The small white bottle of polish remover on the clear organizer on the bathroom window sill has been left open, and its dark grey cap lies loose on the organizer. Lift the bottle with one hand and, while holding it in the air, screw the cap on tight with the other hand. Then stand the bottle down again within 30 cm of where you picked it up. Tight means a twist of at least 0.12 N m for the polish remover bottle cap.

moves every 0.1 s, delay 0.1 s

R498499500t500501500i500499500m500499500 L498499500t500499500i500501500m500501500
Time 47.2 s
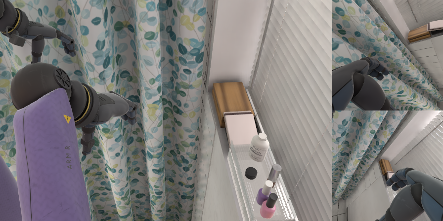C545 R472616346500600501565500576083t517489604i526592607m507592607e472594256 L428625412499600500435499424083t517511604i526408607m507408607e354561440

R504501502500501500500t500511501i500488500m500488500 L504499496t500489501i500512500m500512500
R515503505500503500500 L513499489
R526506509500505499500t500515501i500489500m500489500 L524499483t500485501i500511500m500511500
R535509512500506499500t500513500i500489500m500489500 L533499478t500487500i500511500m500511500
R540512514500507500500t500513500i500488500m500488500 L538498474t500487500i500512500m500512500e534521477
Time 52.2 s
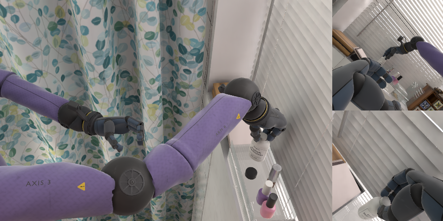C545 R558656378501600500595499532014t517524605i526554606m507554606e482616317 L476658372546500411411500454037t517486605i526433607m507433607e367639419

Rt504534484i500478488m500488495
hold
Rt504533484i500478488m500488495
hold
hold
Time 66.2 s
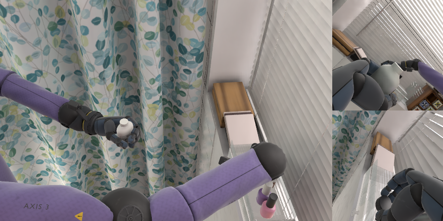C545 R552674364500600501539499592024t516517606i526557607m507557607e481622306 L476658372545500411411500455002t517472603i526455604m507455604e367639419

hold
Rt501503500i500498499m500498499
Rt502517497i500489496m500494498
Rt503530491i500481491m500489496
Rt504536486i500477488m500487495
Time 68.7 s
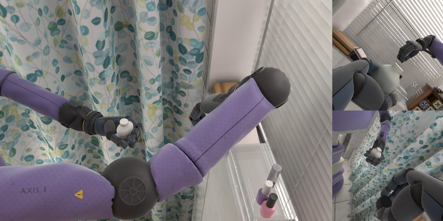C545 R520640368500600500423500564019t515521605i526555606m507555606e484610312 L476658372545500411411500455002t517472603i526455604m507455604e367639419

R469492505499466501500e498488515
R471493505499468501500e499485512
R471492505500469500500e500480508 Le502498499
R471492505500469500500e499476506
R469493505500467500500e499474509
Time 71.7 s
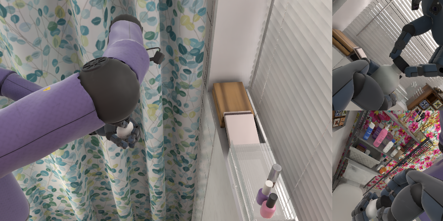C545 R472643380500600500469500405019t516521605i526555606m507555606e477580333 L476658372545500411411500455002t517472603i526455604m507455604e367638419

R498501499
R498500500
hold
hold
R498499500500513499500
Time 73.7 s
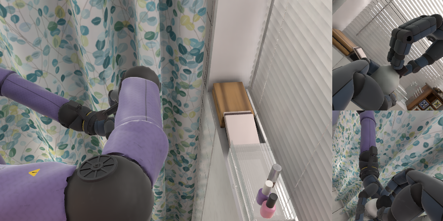C545 R473644380500600500462500592019t516521605i526555606m507555606e483579289 L476658372545500411411500455001t517472603i526455604m507455604e368638419

R498500499500524500500
R498500499499524499500e496487501
R498500499499523499500e500500498
R498500498499524500500e502508497
R498500498500524500500e503512498
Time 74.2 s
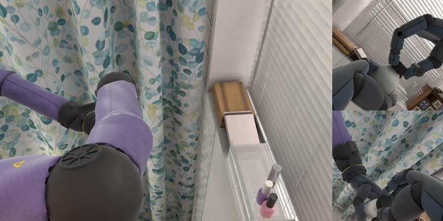C545 R473644380500600500505500600019t516521605i526555606m507555606e481573288 L476658372545500411411500455001t517472603i526455604m507455604e367638419

R498500499500524500500e504514501
R498500500499530500500e506517506
R498500499499538500500e507520513
R498500499500543500500e507521522
R497499499500547500500
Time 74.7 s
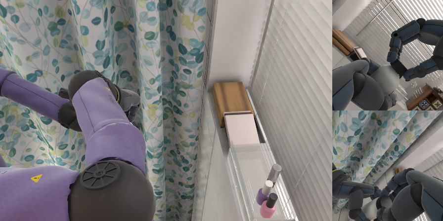C545 R473644380500600500559500581019t516521605i526555606m507555606e484581289 L476658372545500411411500455001t517472603i526455604m507455604e367638419

R497499499499549500500
R497499500499539499500
R497500500499526499500
R497499498500520500500
R497499498500519501500e497495518
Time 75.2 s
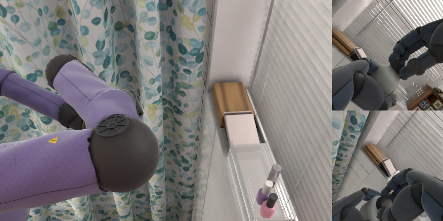C545 R473644380501600500597499525019t516521605i526555606m507555606e485583307 L476658372545500411411500455001t517472603i526455604m507455604e367638419

R497499499499518500500
R497499500499519500500
R497499500500527500500e495499524
R497499500500534500500e492491528
R497499500500535500500e489486529
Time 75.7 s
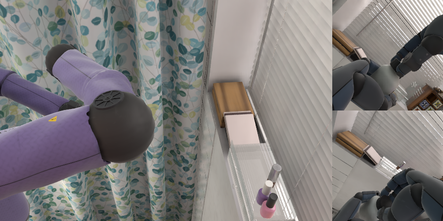C545 R473644380500600500598500482018t515521605i526555606m507555606e483582317 L476658372545500411411500455001t517472603i526455604m507455604e367638419

R497499499500531500500e490488523
R498498499500491500500e502504495
R498498499500479500500t510534486i500476488
hold
R498499500
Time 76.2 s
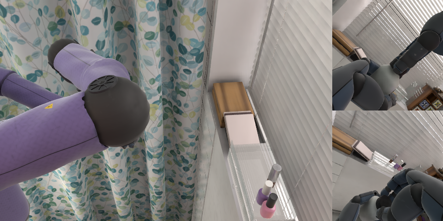C545 R473644380501600501595499470019t517521605i526555607m507555607e481579322 L476658372545500411411500455001t517472603i526455604m507455604e367638419

hold
R497499501500502500500
R498499500500509500500
R498499499500515500500e496497511
R498499499500518500500e493490514 Lt505471486
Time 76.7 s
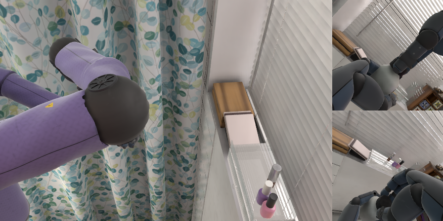C545 R473644380501600500592499462019t516521605i526555607m507555607e481580323 L476658372545500411411500455001t517472603i526455604m507455604e367638419

R498498500500517500500e493489512
R497498500500513500500
R498499500500494500500e503505496
L498499499
hold
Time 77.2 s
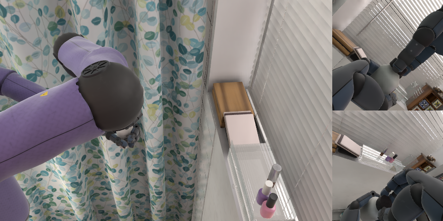C545 R473644380501600500588499452018t514521605i526555607m507555607e479577326 L476658372545500411411500455001t518471602i526455604m507455604e367638419

R498499499
hold
R498498500500503500500
R498498500500507500500e498499505 L498498500
R498499500500509500500e496494507
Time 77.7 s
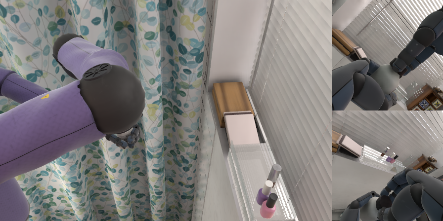C545 R473644380501600500587500450018t514521605i526555607m507555607e480578326 L476658372545500411411500455001t518471602i526455604m507455604e367638419

R498499500500509500500
R498498500500507500500e496495506
R498498500500504500500t512534485 Lt503472487m500504499
hold
hold
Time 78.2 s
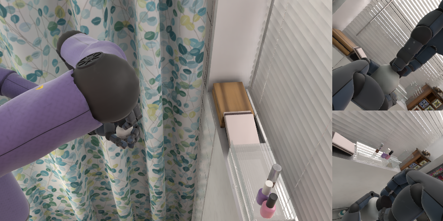C545 R473644380501600500581499441018t513521605i526555607m507555607e478575328 L476658372545500411411500455001t518472603i526455604m507455604e367638419

R498499499
Lt502478491i500510495m500503499
Lt500492498i500504499m500501500
Lt500501500i500499500m500499500
Rt513535485 Lt500502500i500497500m500497500
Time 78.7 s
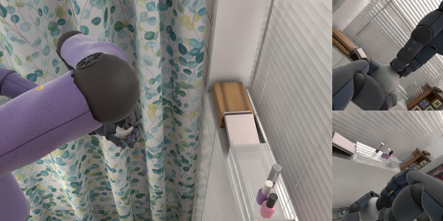C545 R473644380501600500581499441018t513521605i526554607m507555607e478575328 L476658372545500411411500455004t518474603i526454604m507454604e367638419

Lt500503500i500495500m500495500
Lt500513502i500481502m500482502
R498498500500501499500 Lt499517502i500478502m500480502
R498498500t507530489i500480491m500488495 Lt499510502i500485502m500487502
Rt506526491i500483492m500489496 Lt499501501i500495501
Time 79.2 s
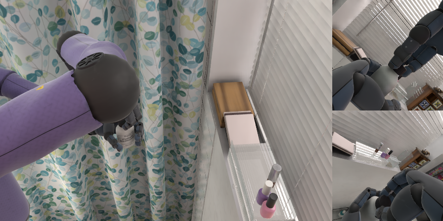C545 R473644380501600500580499440019t518520606i526555607m507555607e478575328 L476658372545500411411500455037t517488605i526435606m507435606e367638419

hold
Lt500498500
hold
R498497500
R498492500500499500500
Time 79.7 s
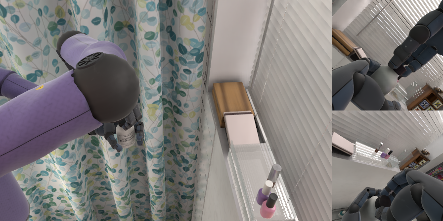C545 R473644380501600500580499440019t519520606i526555607m507555607e478575329 L476658372545500411411500455038t517486605i526433607m507433607e367638419

R498484500
R498473499t504526491e494479497
R499465499e492472494
R508461499500499500500t504528490i500481491m500488495e495478489
R520464499500497500500t505531488i500479490m500487494e499486485
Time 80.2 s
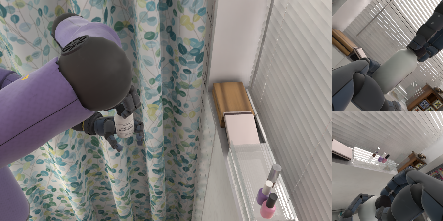C545 R473632380501600500581499441019t518520605i526555607m507555607e476567326 L476658372545500411411500455038t517486605i526433607m507433607e367638419

R535479498500492500500t506534486i500477488m500486494
R546496498500487500500t506535485i500476488m500485494
R551503497500485500500
R552503497500484500500
R551504498500484500500
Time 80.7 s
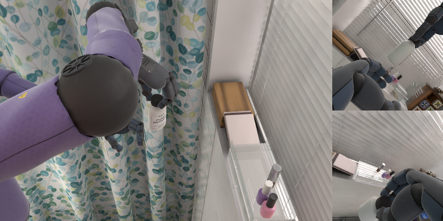C545 R496626379500600500591500458019t517520605i526555607m507555607e479566315 L476658372545500411411500455038t517486605i526433607m507433607e367638419

R551504498500484499500
R550503498500485499500
R550503498500485500500
R551503498501484500500
R552504498501484499500
